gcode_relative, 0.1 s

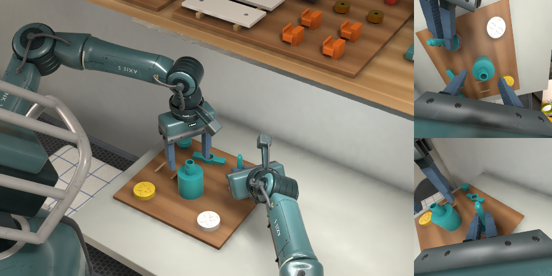R 568 80 67, 25 83 -50, 96 -28 1, 11. L 483 150 103, -1 0 -100, -98 18 0, 70. Base. Camera -102 -718 1007, 46 63 -63, 80 -60 -1

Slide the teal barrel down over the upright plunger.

T1 G91 G1 X0.0 Y-0.1 Z-1.9 A0.0 B0.0 C0.0 S0.4
